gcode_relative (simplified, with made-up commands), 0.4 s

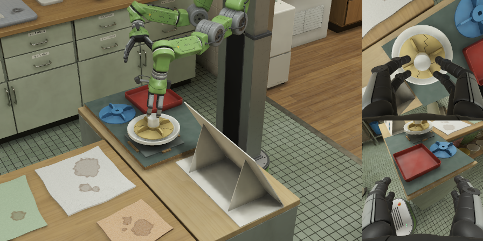R 414 -107 139, 36 72 -59, 88 -48 -5, 126, tips 18 -74 147, 18 74 147, -18 74 147, -18 -74 147. L 630 354 166, 15 -9 -98, -53 -85 0, 50, tips 18 33 147, 18 -32 146, -18 -33 147, -18 32 146. Base. Camera 1586 1968 1353, -47 -69 -55, -83 56 0

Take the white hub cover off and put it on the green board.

T2 G91 G1 X1.1 Y0.2 Z-32.7 A4.3 B6.8 C-9.8 S33.5
T2 M100 (thumb) 0.0 -5.2 -1.0
T2 M100 (index) 0.0 6.7 -1.0
T2 M100 (middle) 0.0 7.1 -1.0
T2 M100 (ring) 0.0 -6.7 -1.0
